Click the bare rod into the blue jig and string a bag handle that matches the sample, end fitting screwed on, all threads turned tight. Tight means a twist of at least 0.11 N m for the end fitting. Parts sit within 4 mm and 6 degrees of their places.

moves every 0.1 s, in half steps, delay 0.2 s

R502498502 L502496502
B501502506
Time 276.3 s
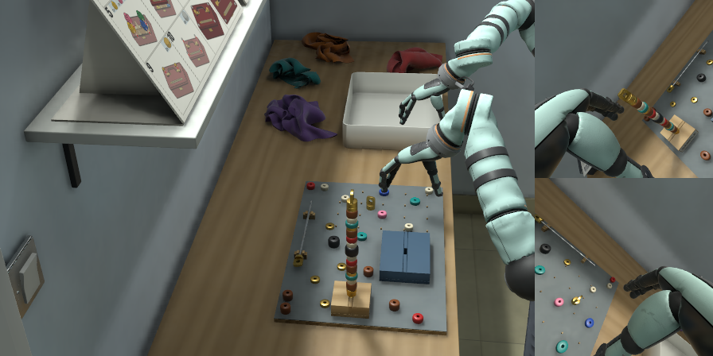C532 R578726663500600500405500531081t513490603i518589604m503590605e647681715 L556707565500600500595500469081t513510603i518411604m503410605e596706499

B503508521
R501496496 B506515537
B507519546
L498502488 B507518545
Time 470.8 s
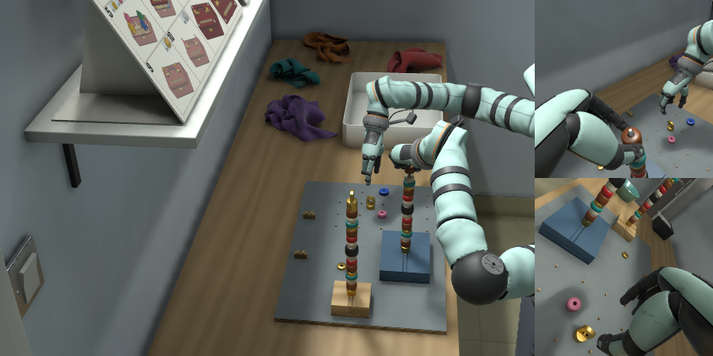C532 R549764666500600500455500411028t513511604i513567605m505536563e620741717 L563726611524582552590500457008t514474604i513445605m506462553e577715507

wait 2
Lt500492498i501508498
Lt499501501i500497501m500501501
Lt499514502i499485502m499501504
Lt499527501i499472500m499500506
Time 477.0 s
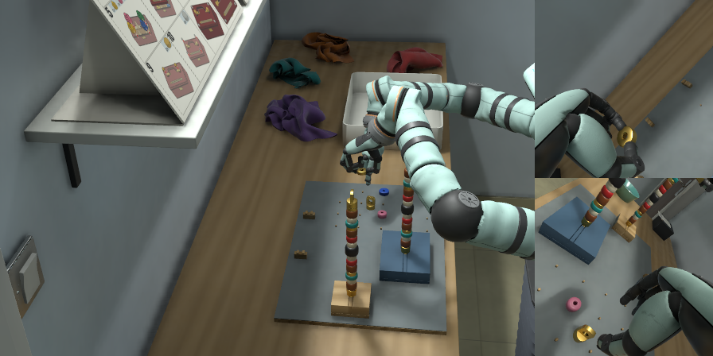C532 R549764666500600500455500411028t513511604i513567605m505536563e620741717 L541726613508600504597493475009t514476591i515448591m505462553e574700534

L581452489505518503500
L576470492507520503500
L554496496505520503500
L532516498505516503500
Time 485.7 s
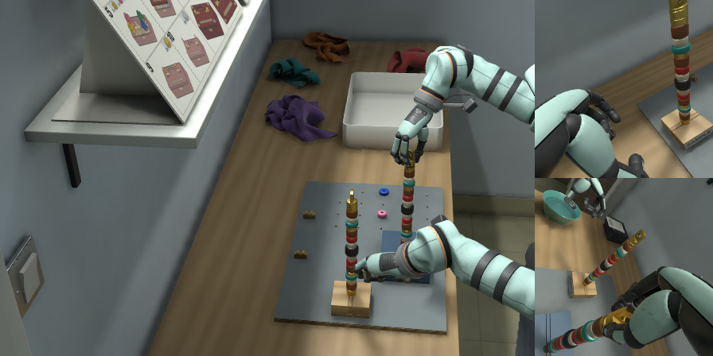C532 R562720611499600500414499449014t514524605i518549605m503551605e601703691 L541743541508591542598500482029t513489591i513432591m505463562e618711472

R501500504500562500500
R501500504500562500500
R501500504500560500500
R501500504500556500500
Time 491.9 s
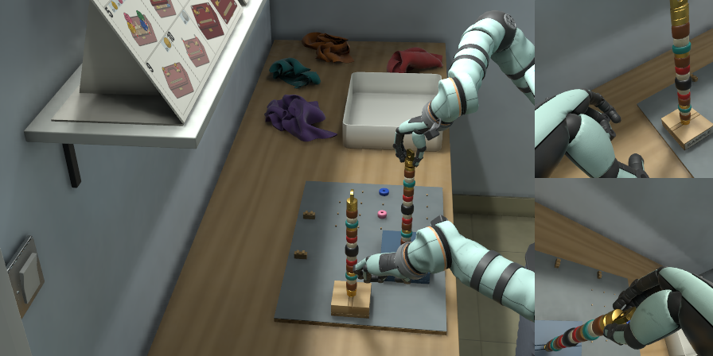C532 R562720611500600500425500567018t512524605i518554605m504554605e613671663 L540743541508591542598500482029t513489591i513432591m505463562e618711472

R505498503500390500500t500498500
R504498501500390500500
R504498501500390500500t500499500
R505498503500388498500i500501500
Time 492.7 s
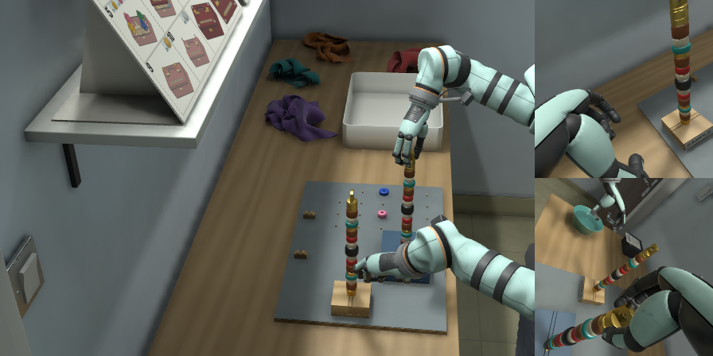C532 R563719611499600501447500415024t512521604i518557605m504558605e598712690 L540743541507591542598500482029t513489591i513432591m505463562e618711472

R504498501498410498500
R504498501498432500500
R504496501500462500500
hold
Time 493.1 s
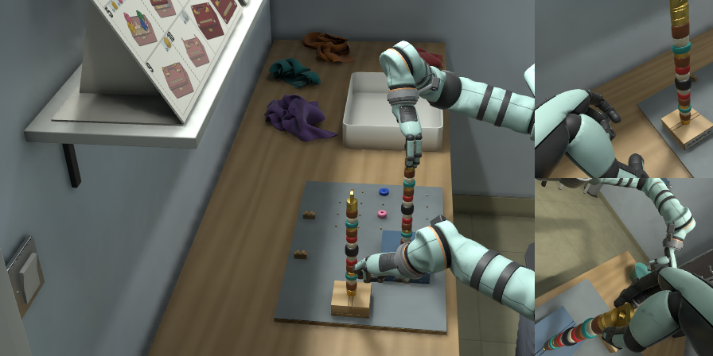C532 R563720612499600500510500401025t512521604i518558606m504558605e594716683 L540743541508591542598500482029t513489591i513432591m505463562e618711472

hold
R502498502500500500500
Rt501503500i500496500m500498500
Rt501505500i500495500m500496500
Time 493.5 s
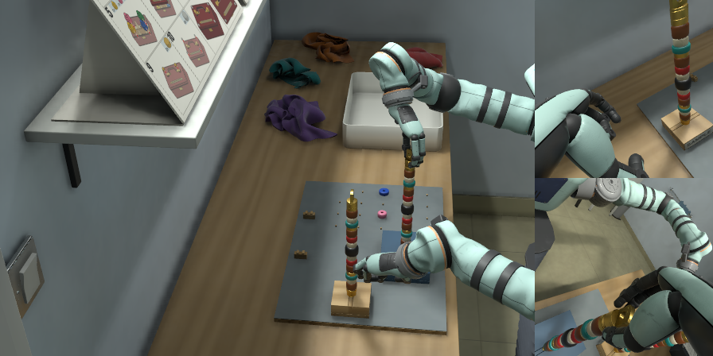C532 R563719612499600500527500404025t512521604i518558606m504558605e592716680 L540743541507591542598500482029t513489591i513432591m505463562e618711472

Rm500496500
Ri499497499m500499500
Rt501507498i499496498m500500499
Rt501511497i499493498m500498499
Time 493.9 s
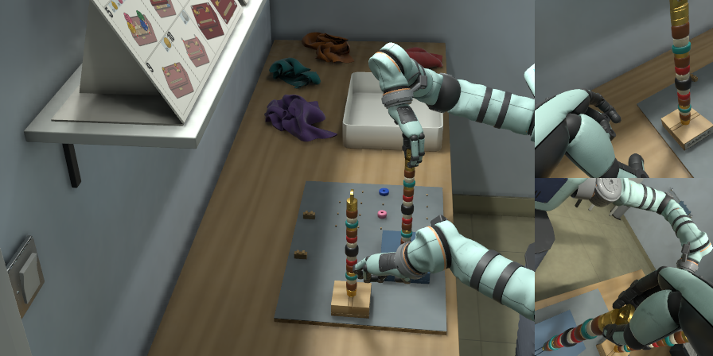C532 R563719611499600500527500404018t513524605i518554605m504555605e592716680 L540743541508591542598500482029t513489591i513432591m505463562e618711472

R504498501500502500500t501512496i500492498
R504498501500516500500t501512496m500497499
R502496500500532500500t501512496i500491497m500497499
R502496500500552500500t500510497i499494498e509506525
R502496500500568500500t500508499i499495499m500498500
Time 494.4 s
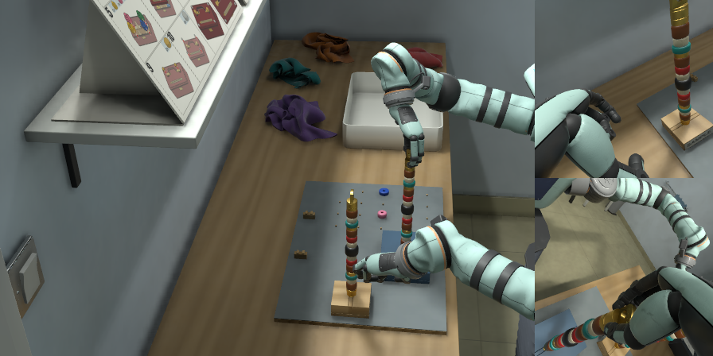C532 R563720612500600500518500402015t513525604i518552605m504554604e593716681 L540743541508591542598500482029t513489591i513432591m505463562e618711472

R502496500498574500500t501509498
R502496500498574500500t501511497i500494498
R500496500500574500500
R500496500500574500500t501510497i500495498
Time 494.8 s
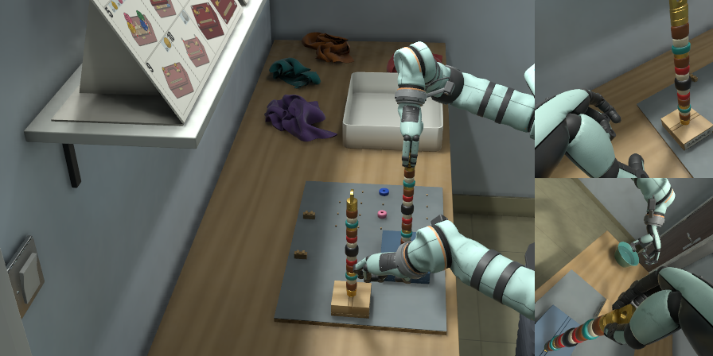C532 R563720611500600500468500405016t512525604i518552605m504554605e596715688 L541743541507591542598500482029t513489591i513432591m505463562e618711472

R500496500498574500500t501508498i499496499
R500496500498576500500e516452497
R500496502500574500500
R500496502500574500500
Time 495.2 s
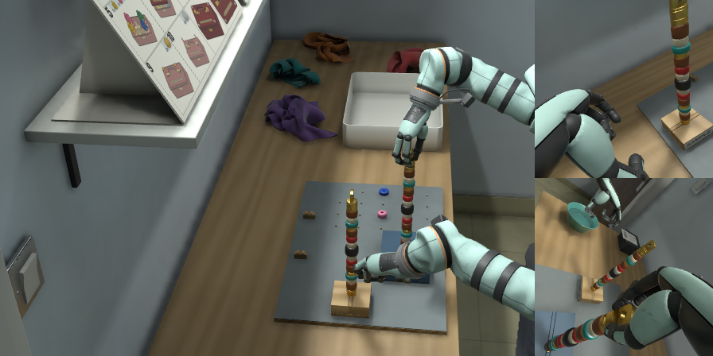C532 R563720611500600500422500437016t512525604i518552605m504554605e601705692 L541743541508591542598500482029t513489591i513432591m505463562e618711472

R500496502500576500500
R500496502498576500500t501507498i500496499m500499499
R500496502500574502500i500497499
R500496502500574502500
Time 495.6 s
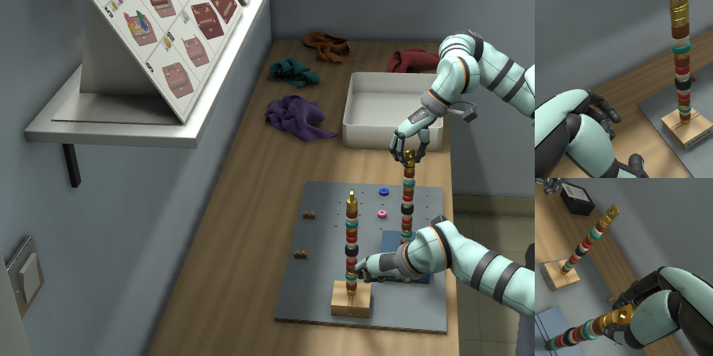C532 R562720611500600500401500489016t512525604i518552605m503554605e605691686 L540743541508591542598500482029t513489591i513432591m505463562e618711472

R502496502500576500500t502509498i500496499
R503496504500576500500t502512497i499495498m500498499e519452427
R501496504500574500500t502513496i499494498m500497499
R500496502500572502500i499493497m500496499
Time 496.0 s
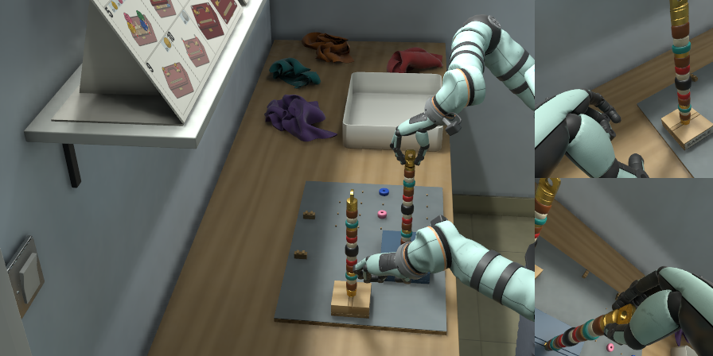C532 R562720611500600500414500551016t513525604i518552605m503554604e611675669 L540743541508591542598500482029t513489591i513432591m505463562e618711472

R503494504500560502500i500493498
R503494504500544502500
R503494504500524500500
hold
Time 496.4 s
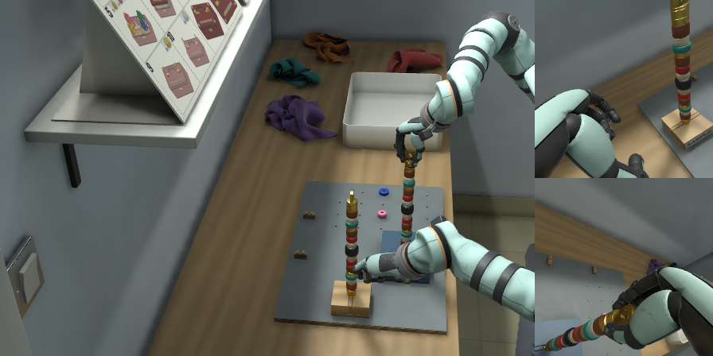C532 R562720611500600500445500583015t513525604i518551605m503554604e616668655 L540743541508591542598500482029t513489591i513432591m505463562e618711472

hold
R502496502500490502500t501509498i499495499m500497499
R502496502500476502500t500503500i500499500m500499500
R504496501500442500500t500499500i500501500m500501500e472530566
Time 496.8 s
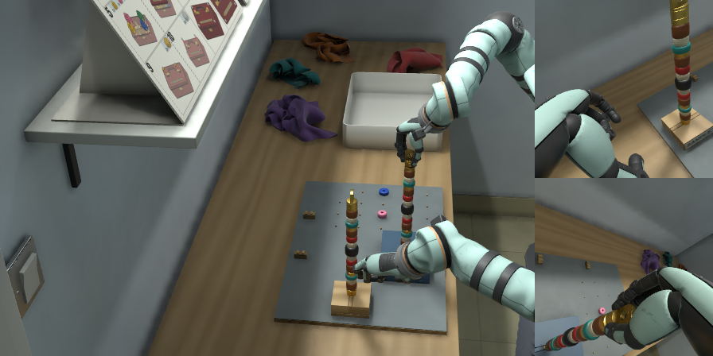C532 R562720611499600500446499584015t513525604i518551605m503554604e616668654 L540743541508591542598500482029t513489591i513432591m505463562e618711472

R504498501500408498500t500499500i500501500m500502500
R503498504500394500500t500498500i500502500m500502500
R504496501498392500500t500498500i500502500m500503500
R506496501498392500500t499498500i500503500m500502500
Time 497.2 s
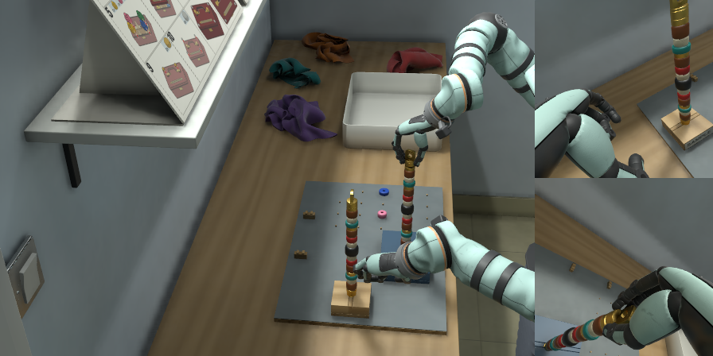C532 R562720611500600501408499539019t513523605i518553606m503555605e610677673 L540743541507591542598500482029t513489591i513432591m505463562e618711472

R504498501500392500500m500501500
R504498501500390500500i500503500e465608553
R504498501500390498500t500499500m500501501
R503500504500392498500
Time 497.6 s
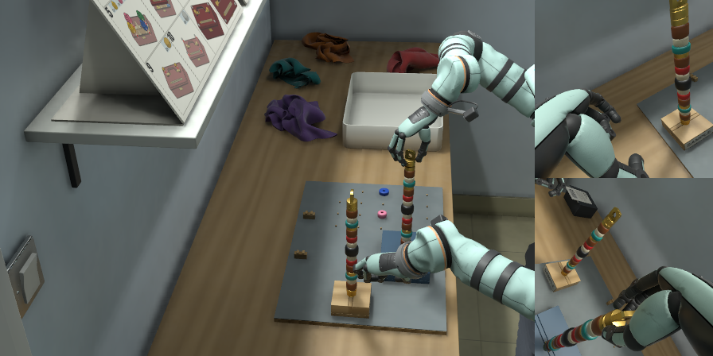C532 R563719611499600501409500459023t513521605i518556606m503557605e603698689 L540743541507591542598500482029t513489591i513432591m505463562e618711472

R503498504498392498500i499501500
R504498501498390498500
R504498501500394500500e465546456
R504498499500412500500
